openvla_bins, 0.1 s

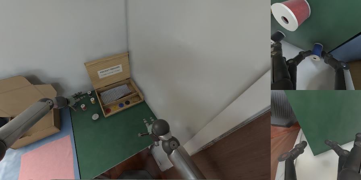R 107 283 710, -3 49 87, -25 -85 47, 50, tips 0 -35 145, 23 103 129, 0 33 146, -23 102 129. L -498 102 912, -17 12 98, -70 68 -21, 23, tips 0 22 144, 23 -95 136, 0 -19 145, -23 -93 137. Base. Head 0 49. Camera 791, 0 -65 -76

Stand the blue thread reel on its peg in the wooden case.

128 128 128 128 128 128 100 128 128 128 128 128 128 128 128 128 128 128 128 128 124 124 128 128 128 16 128 129 129 128 129 128 128 127 129 128 128 128 128 128 128 128 128
